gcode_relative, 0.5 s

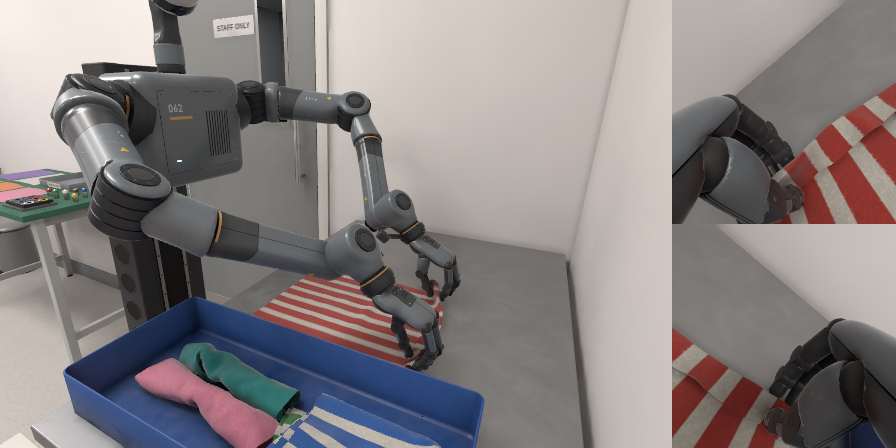R 691 -72 827, 8 0 -100, 100 1 8, 9, tips 17 35 123, 25 60 124, 6 60 124, -14 60 121. L 667 160 829, 8 0 -100, -100 -1 -8, 12, tips 17 -33 123, 25 -62 125, 6 -61 124, -14 -61 121. Base. Camera 834 -623 1260, -46 83 -32, 87 49 0

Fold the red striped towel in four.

T1 G91 G1 X3.6 Y0.3 Z0.7 A0.1 B-0.7 C0.0 S28.3
T1 M100 (thumb) 0.0 -4.5 0.0
T1 M100 (index) 0.7 6.3 -0.2
T1 M100 (middle) 0.0 6.4 -0.2
T1 M100 (ring) -0.5 6.2 0.0
T2 G91 G1 X3.0 Y0.4 Z-0.2 A-0.2 B-0.7 C0.0 S29.2
T2 M100 (thumb) 0.0 4.5 0.1
T2 M100 (index) 0.7 -4.7 -0.2
T2 M100 (middle) 0.0 -5.9 -0.2
T2 M100 (ring) -0.4 -5.7 0.0
